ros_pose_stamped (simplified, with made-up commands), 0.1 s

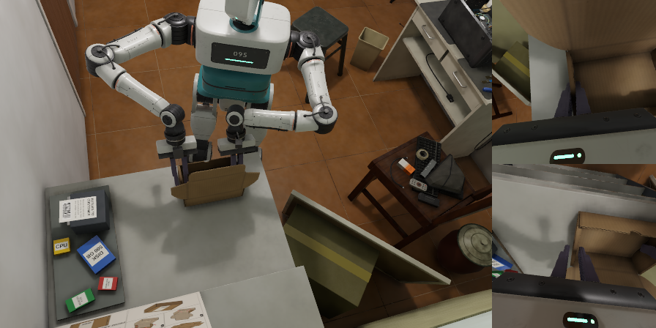R 543 -156 911, 44 14 -89, -31 95 0, 22. L 476 46 862, 45 15 -88, 32 -95 0, 9. Base. Camera 1146 -33 2144, -49 7 -87, -7 99 12
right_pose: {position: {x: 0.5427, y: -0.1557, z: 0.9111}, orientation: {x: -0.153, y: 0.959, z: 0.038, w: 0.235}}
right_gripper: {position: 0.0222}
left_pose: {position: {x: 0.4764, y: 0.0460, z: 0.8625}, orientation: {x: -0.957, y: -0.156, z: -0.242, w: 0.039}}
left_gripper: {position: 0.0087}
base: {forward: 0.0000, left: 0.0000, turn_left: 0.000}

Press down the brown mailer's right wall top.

right_pose: {position: {x: 0.5450, y: -0.1616, z: 0.9321}, orientation: {x: -0.153, y: 0.960, z: 0.038, w: 0.233}}
left_pose: {position: {x: 0.4763, y: 0.0458, z: 0.8615}, orientation: {x: -0.958, y: -0.156, z: -0.239, w: 0.039}}
left_gripper: {position: 0.0000}
